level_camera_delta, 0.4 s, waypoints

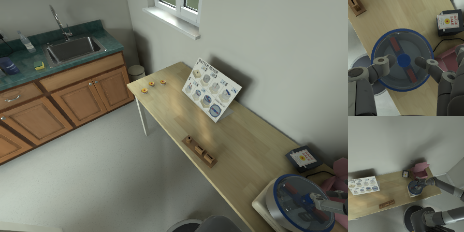R 528 598 126, -3 87 50, 99 -4 12, 38, tips 0 -33 174, 30 103 173, 0 28 176, -30 103 173. Base. Head 48 51. Camera 909, 0 78 63, 100 0 0

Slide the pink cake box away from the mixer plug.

R500470501500499501507t500499501i500522484m500504501r500521485 B500500500
